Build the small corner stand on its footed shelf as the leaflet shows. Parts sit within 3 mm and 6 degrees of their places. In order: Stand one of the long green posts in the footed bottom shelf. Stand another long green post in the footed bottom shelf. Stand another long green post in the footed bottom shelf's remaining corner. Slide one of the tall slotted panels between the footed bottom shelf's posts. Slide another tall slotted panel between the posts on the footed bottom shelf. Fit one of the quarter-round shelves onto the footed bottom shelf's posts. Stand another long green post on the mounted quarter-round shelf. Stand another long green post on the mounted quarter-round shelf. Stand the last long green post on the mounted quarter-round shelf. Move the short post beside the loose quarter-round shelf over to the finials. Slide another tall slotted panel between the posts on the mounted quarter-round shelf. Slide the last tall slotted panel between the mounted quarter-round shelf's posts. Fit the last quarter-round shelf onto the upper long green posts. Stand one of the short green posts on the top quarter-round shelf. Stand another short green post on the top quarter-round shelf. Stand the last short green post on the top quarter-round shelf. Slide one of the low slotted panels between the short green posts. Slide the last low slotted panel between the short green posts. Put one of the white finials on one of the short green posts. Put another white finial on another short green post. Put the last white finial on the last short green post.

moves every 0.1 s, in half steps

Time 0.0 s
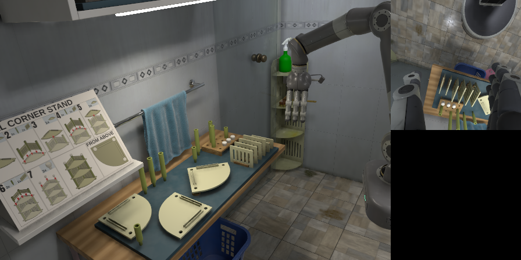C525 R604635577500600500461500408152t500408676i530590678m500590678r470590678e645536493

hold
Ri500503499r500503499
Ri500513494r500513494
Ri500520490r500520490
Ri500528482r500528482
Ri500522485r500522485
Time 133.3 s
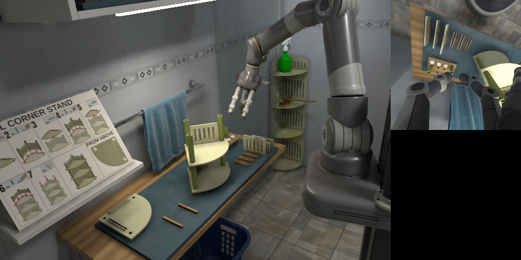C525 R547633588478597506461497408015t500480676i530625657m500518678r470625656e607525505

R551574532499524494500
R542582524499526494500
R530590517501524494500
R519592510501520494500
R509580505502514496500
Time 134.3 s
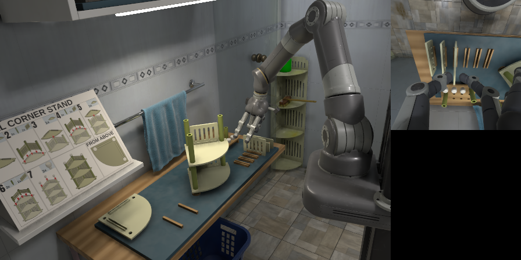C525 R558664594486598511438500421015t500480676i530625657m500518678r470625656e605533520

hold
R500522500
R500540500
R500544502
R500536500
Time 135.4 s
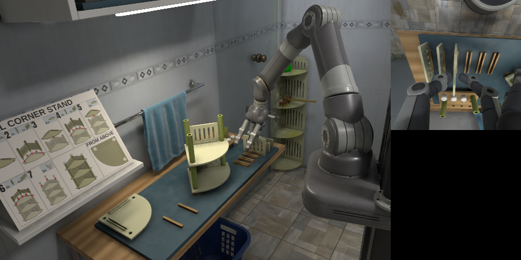C525 R558674594486598511438500421012t500481676i530625657m500516678r470625656e604537525

Rt500504500m500495500
Rt500504500m500495500
Rt500504500m500495500
Rt500503499i500499501m500495498r500499501
Rt500509496i500494505m500484492r500494505
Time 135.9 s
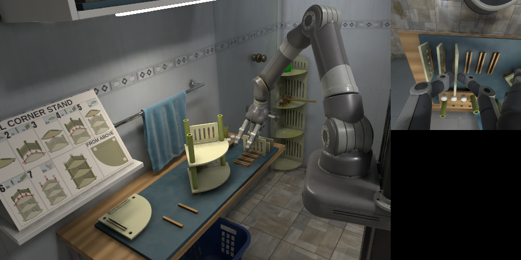C525 R558674594486598511438500421002t500485676i530625657m500511679r470625657e604537525

Rt500516492i500493506m500475486r500493506
Rt500517491i500493506m500473485r500493506
R500498500t500518491i500492506m500473485r500492506
R500488500t500517492i500492506r500492506
R500476502i500492506r500492506
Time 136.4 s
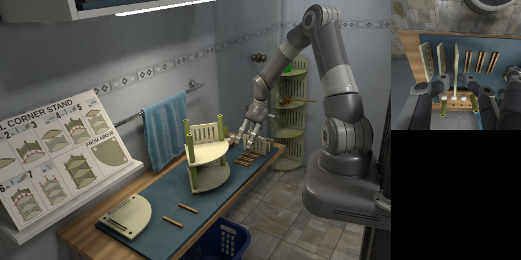C525 R558673594486598511438500421000t500487675i530614666m500510677r470614665e604537524

R500468500i500492505r500492505
R500470500i500492505r500492505
R498482500i500492505r500492505
Ri500492504r500492505
hold
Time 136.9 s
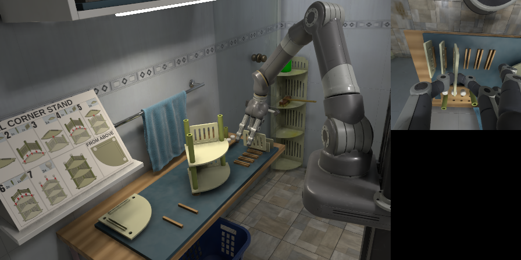C525 R558667594486598511438500421000t500487675i530601674m500510677r470601674e604534521

hold
R496476478i500495502
R490452453500504500500
R484438431500512500500
R481440417498516500500
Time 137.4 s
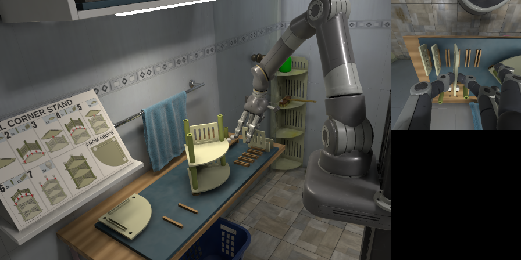C525 R555657583486598512434500425000t500487675i530595676m500510677r470599675e603528511

R478442412496518500500
R478444410496520500500
R474444412496522502500
R468444412496522502500
R460442415496522500500
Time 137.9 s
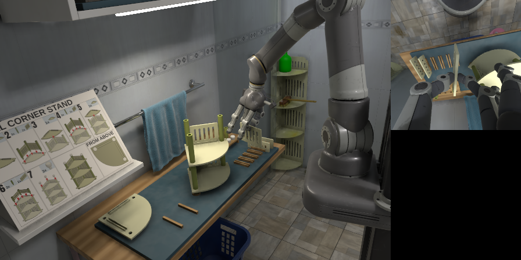C525 R548641559487598513420498440000t500487675i530595676m500510677r470599675e601518484

R453442420496522500500
R443442427496522502500
R436442433496522502500
R428442440498522502500
R423444447498522502500
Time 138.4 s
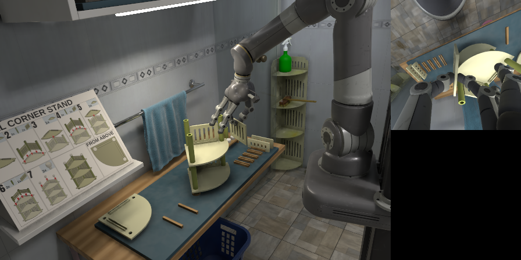C525 R531625540489598515409496458000t500487675i530595676m500510677r470599675e600515466

R418448455496520500500
R410454462496520502500
R403470473498522502500
R398486483498522502500
R398512501498520502500e459520600
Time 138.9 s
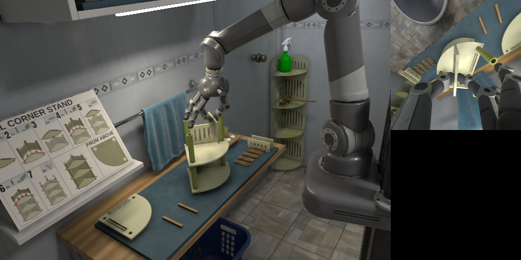C525 R505617533491598515403494477000t500487675i530595676m500510677r470599675e595517475

R405536517500518504500
R422548527500514504500
R440550527500508502500
R466534521
R487516511
